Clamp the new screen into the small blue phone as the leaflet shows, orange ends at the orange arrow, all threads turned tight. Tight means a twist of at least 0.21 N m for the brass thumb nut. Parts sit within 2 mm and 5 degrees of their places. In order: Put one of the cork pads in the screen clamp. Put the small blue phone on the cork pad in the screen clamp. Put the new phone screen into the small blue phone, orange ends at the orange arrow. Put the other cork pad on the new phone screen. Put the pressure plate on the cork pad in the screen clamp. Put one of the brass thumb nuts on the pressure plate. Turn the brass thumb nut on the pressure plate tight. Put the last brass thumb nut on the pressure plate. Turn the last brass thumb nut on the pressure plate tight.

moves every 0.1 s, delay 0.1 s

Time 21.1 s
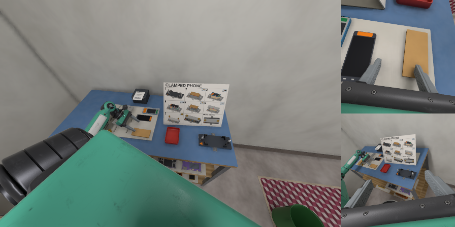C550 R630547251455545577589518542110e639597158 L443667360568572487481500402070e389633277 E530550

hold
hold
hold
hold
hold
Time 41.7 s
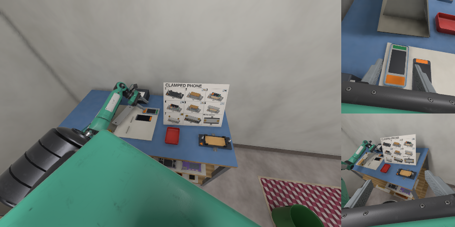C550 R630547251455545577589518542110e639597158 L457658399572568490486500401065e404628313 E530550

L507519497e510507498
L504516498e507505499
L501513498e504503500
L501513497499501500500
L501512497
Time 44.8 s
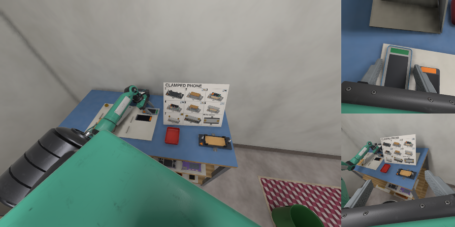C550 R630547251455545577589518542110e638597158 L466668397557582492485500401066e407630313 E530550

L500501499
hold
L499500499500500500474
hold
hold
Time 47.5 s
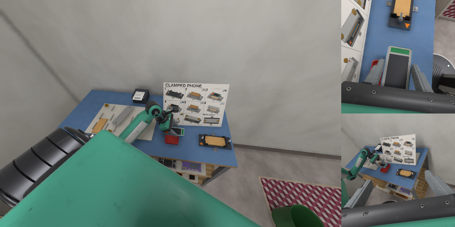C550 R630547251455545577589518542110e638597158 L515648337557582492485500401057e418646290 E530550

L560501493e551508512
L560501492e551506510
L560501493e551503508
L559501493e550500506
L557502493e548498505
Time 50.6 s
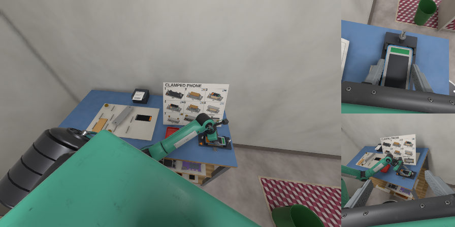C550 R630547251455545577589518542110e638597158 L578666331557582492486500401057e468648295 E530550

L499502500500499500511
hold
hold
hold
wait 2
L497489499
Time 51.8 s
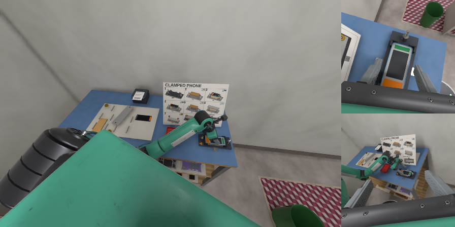C550 R630547251454545577589518542110e638597158 L572657332555583500501500400068e465648298 E530550

L460492508499473505500e467496517
L456495508498470505500e466493521
L455498508498469505500e466490523
L454500507497468505500e468488523
L454500507496468505500e471486523
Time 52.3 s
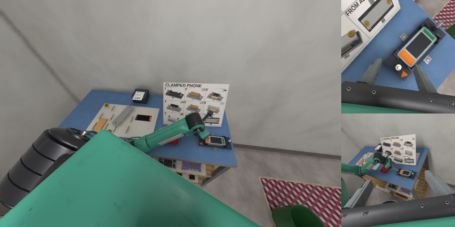C550 R630547251455545577589518542110e638597158 L551654336541588523550500413068e448645307 E530550

L454500506496469504500e473484524
L454500506495469504500e474482524
L454501506495469504500e475481523
L455501507494469503500e475479522
L455501508494469502500e475477522
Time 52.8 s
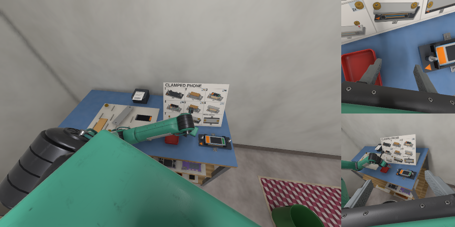C550 R630547251455545577589518542110e638597158 L527655339517593533589500454068e433637318 E530550

L456500510494469501500e474475522
L457500511493469501500e473473521
L458500513493469500500e472471519
L459500515493469500500e471468518
L461500516494469499500e470465517
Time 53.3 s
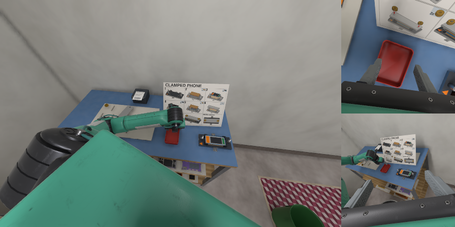C550 R630547251455545577589518542110e638597158 L503655346497597525599500515068e415620331 E530550

L462500518494469498500e470464514
L462500520494468497500e470473504
L463500520494469496500e472483495
L464500521495469496500e474488491
L464500522495469496500
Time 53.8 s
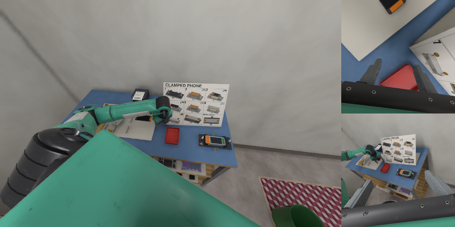C550 R630547251455545577589518542110e638597158 L486655355491599512579499562068e402608333 E530550

L464501523496469495500
L463501524496470495500
L462502524497472495500
L462503525498475495500
L464504524499480496500e481488488
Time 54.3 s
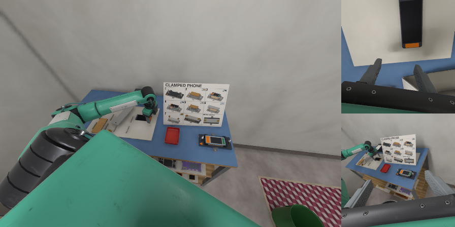C550 R630546251455545577589518542110e638597158 L468656368496600501535500594068e388601327 E530550

L467504522500485497500e485491490
L472505518500490498500
L477505515500494499500
L482504511500497500500
L486503508
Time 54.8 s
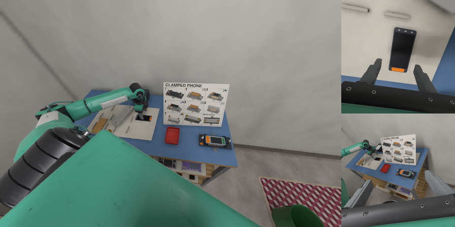C550 R630546251455545577589518542110e639597158 L453658379500600500514500599068e380595322 E530550

L492502504
hold
hold
L500499499
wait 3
L501500499
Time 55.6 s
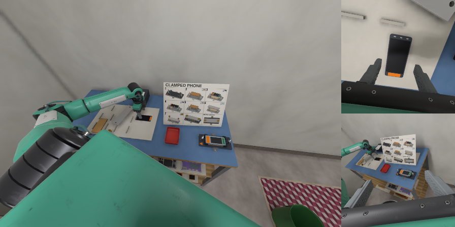C550 R630546251455545577589518542110e639597158 L450659380500600500514500599068e379594322 E530550

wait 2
L499499499
hold
L499504499
L500512498
L501518498
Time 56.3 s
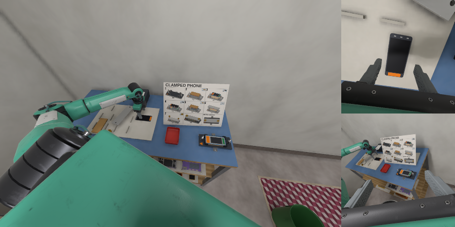C550 R630546251455545577589518542110e639597158 L451660380500600500514500599068e380594322 E530550

L501520498
L501518499500499499500
L500515499
L499509499
L499505499
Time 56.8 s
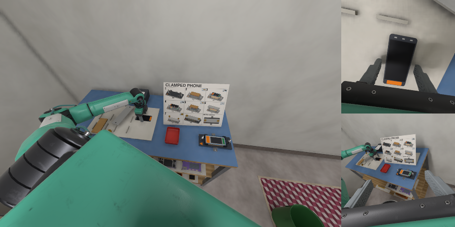C550 R630546251455545577589518542110e639597158 L451669380500600500513500599068e382599321 E530550

L500503499
hold
hold
L500500499500500500468
hold
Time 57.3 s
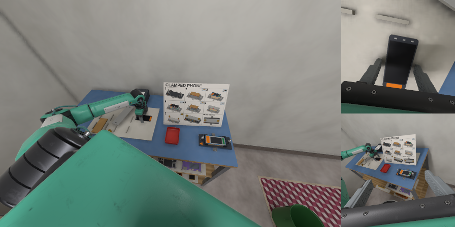C550 R630546251455545577589518542110e639597158 L451671380500600500513500599068e382599321 E530550

hold
L499500500
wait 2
L500492499
L501483498500502500500
L504475493500506500500
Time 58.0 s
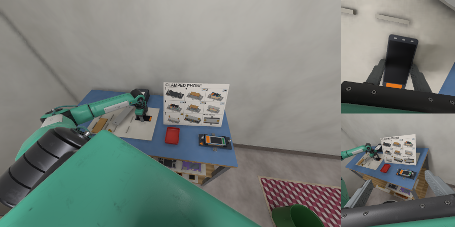C550 R630546251455545577589518542110e639597158 L451670380500600500513500599053e382599321 E530550

L509474487500510500500
L515478480500515500500
L519484475500520500500
L523490471500525500500
L527494468500528500500
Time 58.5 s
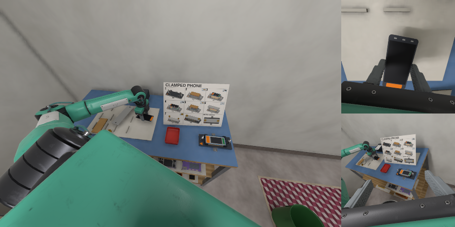C550 R630546251455545577589518542110e639597158 L457659372500600500534500594053e380595322 E530550

L530496468500529500500
L532496471500529500500
L534497474500529500500
L536497477500529500500
L538497480500529500500
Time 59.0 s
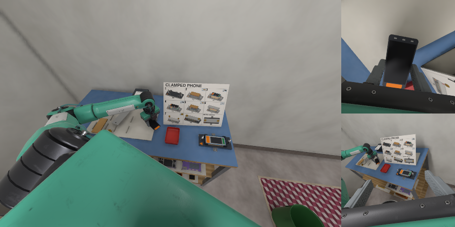C550 R630546251455545577589518542110e639597158 L473657357500600500577500564053e387601325 E530550

L539497483500529500500
L540497486500529499500
L542496488501529499500
L543496489501529500500
L543496490500529500500
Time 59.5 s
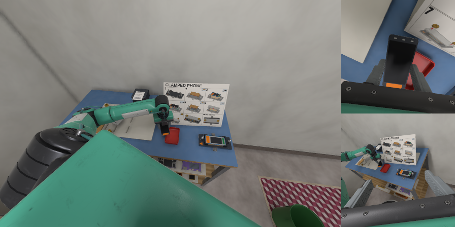C550 R630546251455545577589518542110e638597158 L494656348501600500599499516053e403610332 E530550

L543496490500529500500
L544496490500530500500
L543496490500529499500
L543497490500529499500
L543497490500529499500
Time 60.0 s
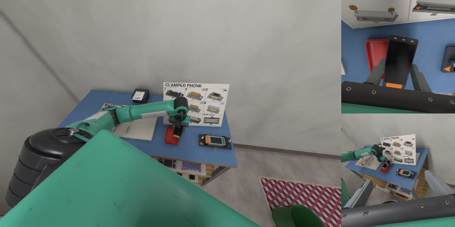C550 R630546251455545577589518542110e638597158 L517655343501600500593499463053e426615340 E530550

L543496490501529500500
L543496490501529500500
L543496490500530500500
L542496490500530499500
L542496490500529499500
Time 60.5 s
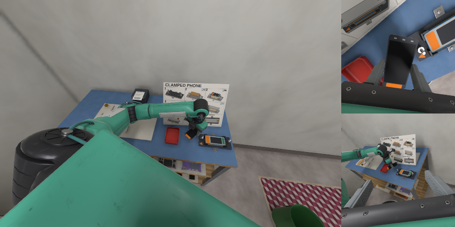C550 R630546251455545577589518542110e638597158 L540654338501600499560499420053e449613345 E530550

L541496490500528500500
L540497491500527500500
L537499492500526500500
L533501492500523500500
L528503493500520499500
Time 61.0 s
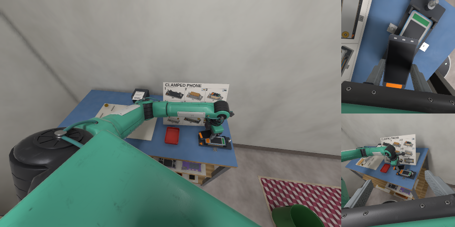C550 R630546251455545577589518542110e638597158 L564653333500600499509499400053e474606346 E530550

L523507494500516499500e523499493
L515512496500511499500e516503492
L508515497500506500500
L502514499500503500500
L499512500
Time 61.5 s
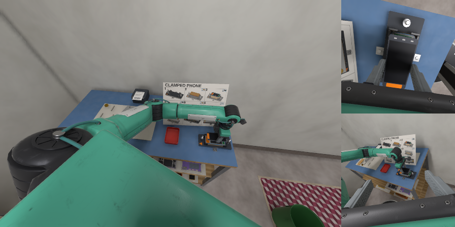C550 R630547251455545577589518542110e638597158 L573658331500600498488498401053e481607343 E530550

L498507500
hold
L499499500
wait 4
L498498500
hold
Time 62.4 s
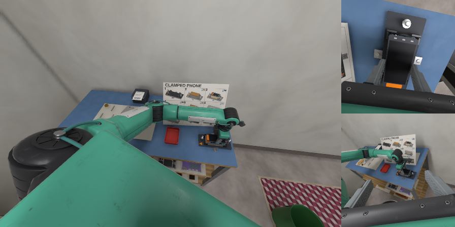C550 R630547251455545577589518542110e638597158 L573662331500600498487498401053e481608342 E530550

hold
hold
L497506499
L496512499
L497512499499500500500
L498508500
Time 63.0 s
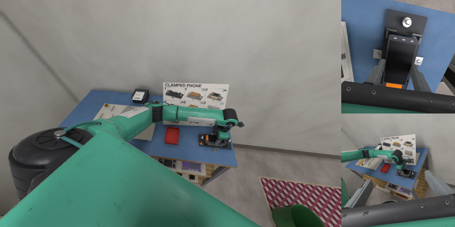C550 R630547251455545577589518542110e638597158 L573664331500600498487498401053e480609342 E530550

L499505500
L499502499500500500512
L499500499
hold
hold
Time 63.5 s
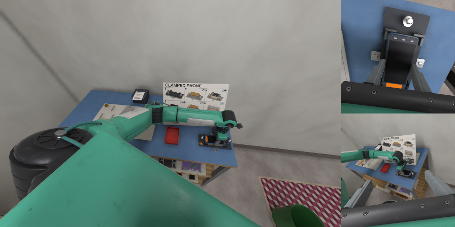C550 R630547251455545577589518542110e638597158 L573667331500600497487497401053e480610342 E530550

hold
hold
hold
hold
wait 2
L497489500
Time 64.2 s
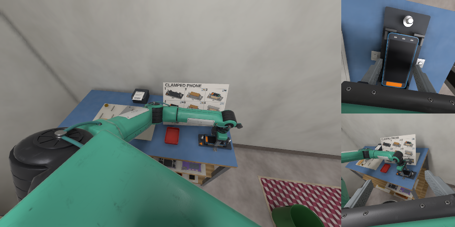C550 R630547251455545577589518542110e638597158 L573667331500600497487497401065e480610342 E530550

L495478500500499499500
L487473500500497498500
L477476500500495497500
L464480502500492496500
L453486503500489495505
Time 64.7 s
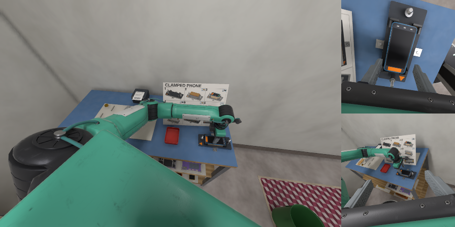C550 R630547251454545577589518542110e638597158 L566657332504600498493498400065e474608345 E530550

L444493504500486495500e440509503
L440497504500485495500
L438500504500485497500
L438501504500485498500
L437501504500485500500
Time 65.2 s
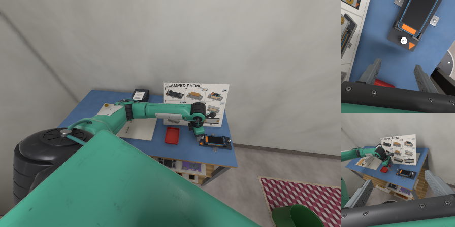C550 R630547251455545577589518542110e638597158 L537654334512599500518498402070e443610347 E530550

L436501504499485502500
L436501504498485503500
L435502504498485504500
L435501504498485505500
L436501503498485505500
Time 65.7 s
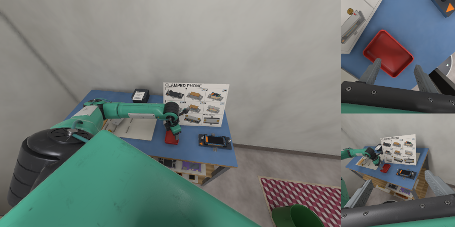C550 R630547251454545577589518542110e638598158 L504654336507600501544498410070e411604341 E530550

L436501503498485504500
L436501504498485503500
L437501504501485499500
L438501505504485495500
L438500505507485493500
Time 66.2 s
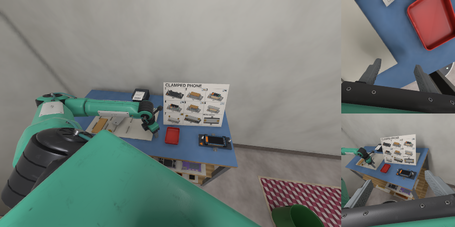C550 R630547251454545577589518542110e638597158 L471655338504600502567499426070e382585329 E530550

L439499506509485492500
L439500507512485491500
L439500508514485491500e484424470
L439498508515485491500e491437470
L442497507515486491500e492455468
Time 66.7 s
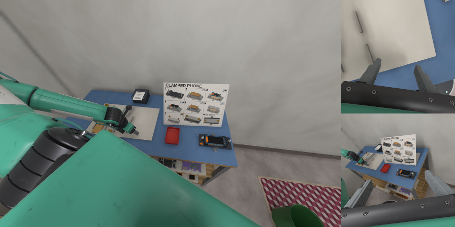C550 R630547251455545577589518542110e639597158 L440655342515596525585500447070e364545313 E530550

L457498504511491493500e490480468
L475499502507495496500e486501468
L484499502505496498500e486514468
L485499502504496499500e486515467
L485499501504496499500e488516467
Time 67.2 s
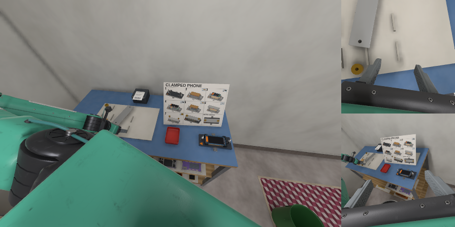C550 R630546251455545577589518542110e639597158 L422654345519589542592499460070e358536296 E530550

L485499501504497499500e490515468
L484499501504497498500e491513467
L484499501504496498500e493513469
L477499502506495498500e493518458
L465498504510492498500e493528439
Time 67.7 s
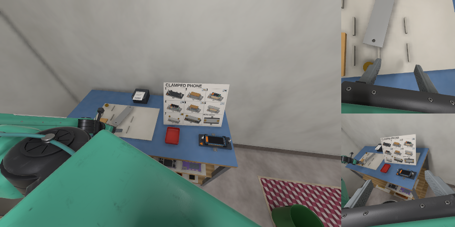C550 R630547251455545577589518542110e639597158 L415654346518585550594499466070e353543279 E530550

L456498504512490497500e497534428
Re500500501 L452499503512490496500e503534432
L449501504511491497500e508532440
L451503504509492498500e510529454
L456504504506494499500e508520469
